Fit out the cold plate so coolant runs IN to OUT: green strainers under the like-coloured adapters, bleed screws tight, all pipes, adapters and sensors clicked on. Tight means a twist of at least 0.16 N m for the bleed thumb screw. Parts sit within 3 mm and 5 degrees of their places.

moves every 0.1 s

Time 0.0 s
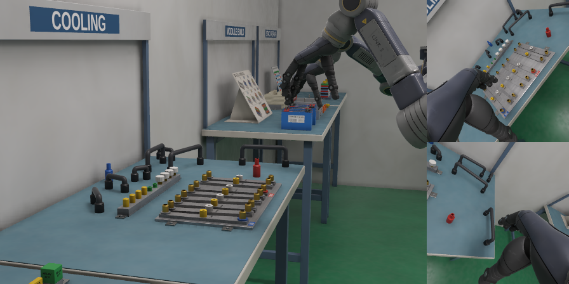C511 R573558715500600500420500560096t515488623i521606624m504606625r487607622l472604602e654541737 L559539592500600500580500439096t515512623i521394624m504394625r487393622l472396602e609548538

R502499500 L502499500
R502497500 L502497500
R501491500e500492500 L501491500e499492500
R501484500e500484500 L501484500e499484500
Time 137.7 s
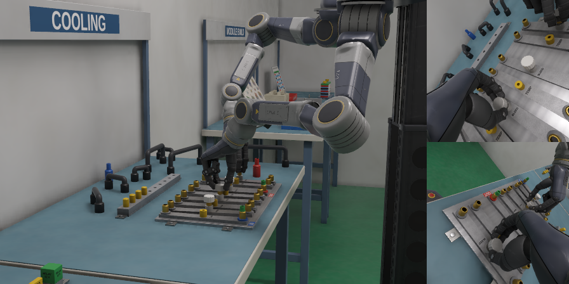C511 R520604679500600500511500401018t514531624i524564625m506565625r490540560l479540553e542499752 L505604623501600499575499433018t516469624i523438625m505435625r490459558l479460553e566551540

R500499499500538500500m500488495r500501497l500501498 L501500500501539500500
R500499499500532501500 L501499500501533500500r499499498l500499499
R499499499500525501500 L500499500500525500500
R499499499499522501500r500501499l500501499 L500499500500522500500
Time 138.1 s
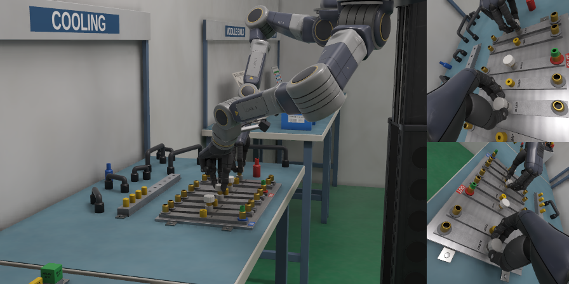C511 R520604678500600500459500409018t514531624i524563625m506564625r490541557l478541551e541493751 L505604623500600499530499405018t516470624i524438625m506435625r490458556l478459551e552534535

R499499499500521501500e498502498 L500499500501522500500r500499499l500499499
R499499499500522501500 L501499501501522500500
R499499499500530501500 L501500501500530500500
R498499499500541501500e511535511 L500500501500541500500
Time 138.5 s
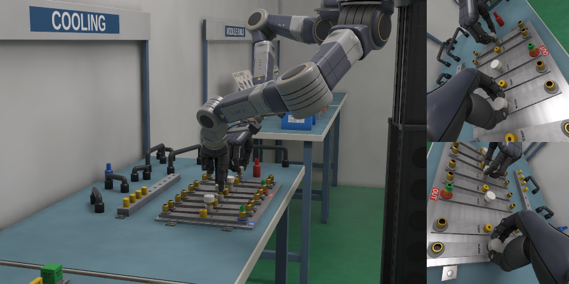C511 R521604678500600499431499428018t514531624i524563625m506564625r490542556l478542551e541496751 L505604623500600499497499400018t517470624i524438625m506436625r490457556l478458550e546533538

R498500499500549500500e518557513 L501499501500549499500
R498500500500552500500 L501499501500554499500
R498499500500554500500e508569487 L501500501500556499500t500476491e460491544
R498499500500555501500 L501499501500556499500
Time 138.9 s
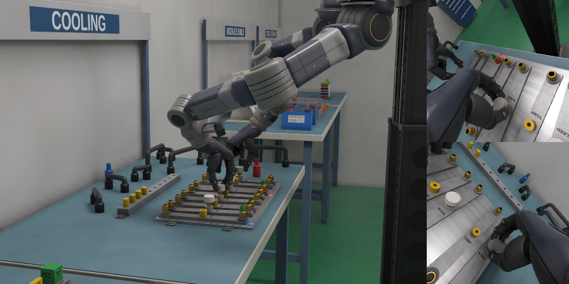C511 R520604678500600499400500507018t514530624i524563625m506564625r490542556l478542551e547523752 L505604622500600499421500439018t517470624i524438625m506436625r490457555l478458550e531531553

R498499500501555501500e506568464 L501499502500555500500e468487549
R498499501501555501500e502556457 L501499502500555500500
R500500501500543501500e501538465 L502499502500543499500
R500499501500521500500 L502499502499521499500
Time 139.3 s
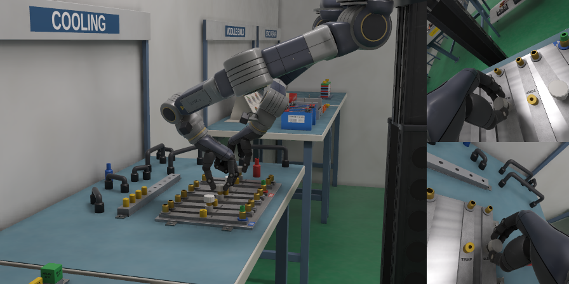C511 R520604678500600499428500569018t514530624i524563625m506564625r490542556l478542551e549546737 L504604623501600500400501503018t517470624i524438626m506436625r490457555l478458550e520525571

R500499501 L502499502499506500500
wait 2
Rt502513496i499495498m500495498 Lt499488496i499506498m500505498
Rt499500500i500499500m500499500 Lt500499500i500500501m500501500
Rt500498500i500501500m500501500 L503499502500499500500t500501500i500499500m500499500
